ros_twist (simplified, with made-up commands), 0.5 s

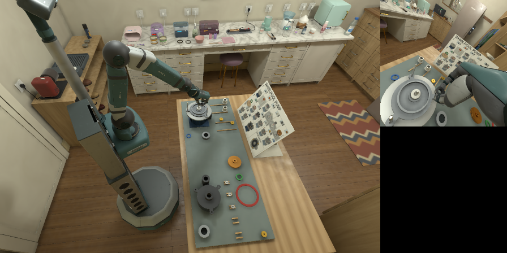R 520 -53 1104, 6 15 -99, 93 -37 0, 10, tips 16 29 124, 15 63 125, 7 45 62. Base. Camera 6 -718 1921, 34 53 -78, 84 -54 0

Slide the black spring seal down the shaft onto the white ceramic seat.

twist: {linear: {x: 0.021, y: 0.070, z: -0.080}, angular: {x: 0.00, y: 0.00, z: 0.15}}
gripper: {position: 0.000}
thumb: {thumb_x: 0.000, thumb_y: 0.000, thumb_z: 0.000}
index: {index_x: 0.000, index_y: 0.000, index_z: 0.000}
middle: {middle_x: 0.000, middle_y: 0.000, middle_z: 0.000}
cmd_vel: {linear: {x: 0.000, y: 0.000}, angular: {z: 0.000}}
